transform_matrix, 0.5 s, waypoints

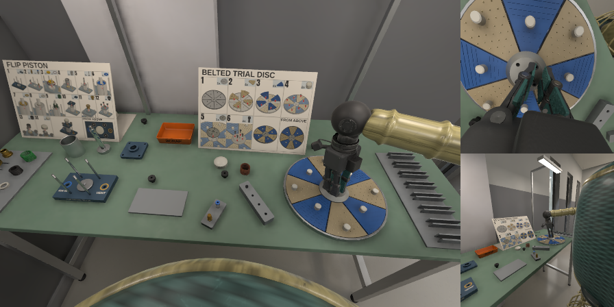R 577 -178 62, -15 -16 -98, -74 68 0, 16. Base. Head 17 47. Camera 127 23 605, 66 20 -73, 29 -96 0
matrix: -0.660 -0.736 -0.150 0.577 -0.718 0.677 -0.163 -0.178 0.221 0.000 -0.975 0.062; gripper: 0.016
base: 0.000 0.000 0.000
head: 0.291 0.815

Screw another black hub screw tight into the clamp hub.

matrix: -0.546 -0.828 -0.127 0.578 -0.807 0.561 -0.183 -0.180 0.223 0.003 -0.975 0.060
head: 0.289 0.815
